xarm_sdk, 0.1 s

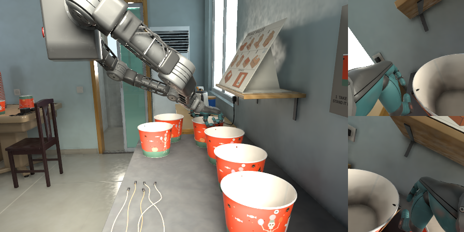R 635 28 138, 32 6 -94, 90 -32 29, 11, tips 17 28 106, 17 66 107, 7 43 72, -10 40 64. L 677 246 139, 30 -16 -94, -95 0 -30, 12, tips 17 -28 107, 17 -67 108, 7 -44 70, -10 -41 62. Base. Camera -37 -962 453, 39 89 -21, 91 -41 -2
right.set_servo_cartesian([635.1, 28.4, 138.1, 162.9, -9.0, 73.0])
right.set_gripper_position(99)
right.move_thumb(16.7, 28.3, 106.2)
right.move_index(17.4, 65.9, 107.4)
right.move_middle(6.6, 43.1, 71.5)
right.move_ring(-10.0, 39.6, 63.7)
left.set_servo_cartesian([676.7, 245.6, 138.5, -162.2, -9.0, -93.0])
left.set_gripper_position(108)
left.move_thumb(16.6, -28.0, 106.6)
left.move_index(17.3, -66.5, 107.9)
left.move_middle(6.5, -44.0, 70.1)
left.move_ring(-10.1, -41.4, 62.0)
base.move(0.0, 0.0, 0.0)

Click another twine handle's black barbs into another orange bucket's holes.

right.set_servo_cartesian([615.5, 31.5, 166.1, 163.0, -9.0, 73.0])
right.set_gripper_position(98)
right.move_thumb(16.7, 28.0, 105.9)
right.move_index(16.9, 65.5, 107.2)
right.move_middle(6.6, 43.4, 73.1)
right.move_ring(-10.0, 39.9, 65.5)
left.set_servo_cartesian([657.4, 250.1, 165.5, -162.2, -9.0, -93.0])
left.set_gripper_position(103)
left.move_thumb(16.5, -27.7, 106.7)
left.move_index(17.3, -65.5, 107.9)
left.move_middle(6.5, -43.8, 72.8)
left.move_ring(-10.2, -40.9, 65.6)
base.move(0.0, 0.1, 0.0)
